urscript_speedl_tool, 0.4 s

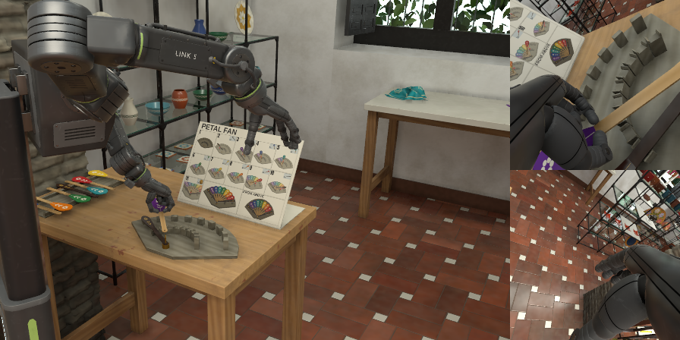R 34 340 1022, 0 100 0, 85 0 53, 81, tips 13 -10 103, 18 89 104, 3 90 105, -11 90 102, -24 88 86. L -277 725 1501, 3 100 -3, -97 2 -24, 4, tips 15 -26 91, 16 -48 92, 6 -37 53, -9 -35 47, -18 -35 43. Base. Camera 1639, 1 36 93, 100 -2 0

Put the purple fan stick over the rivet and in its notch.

speedl(in_tool([0.000, 0.000, 0.000, 0.00, 0.00, 0.00]), a=5) # right
rq_move(0) # right
set_thumb([0.000, 0.000, 0.000]) # right
set_index([0.000, 0.000, 0.000]) # right
set_middle([0.000, 0.000, 0.000]) # right
set_ring([0.000, 0.000, 0.000]) # right
set_little([0.000, 0.000, 0.000]) # right
speedl(in_tool([-0.001, -0.001, 0.039, -0.03, 0.08, 0.00]), a=5) # left
rq_move(255) # left
set_thumb([0.000, 0.000, 0.000]) # left
set_index([0.000, 0.000, 0.000]) # left
set_middle([0.000, 0.000, 0.000]) # left
set_ring([0.000, 0.000, 0.000]) # left
set_little([0.000, 0.000, 0.000]) # left
set_base([0.000, 0.000, 0.000])
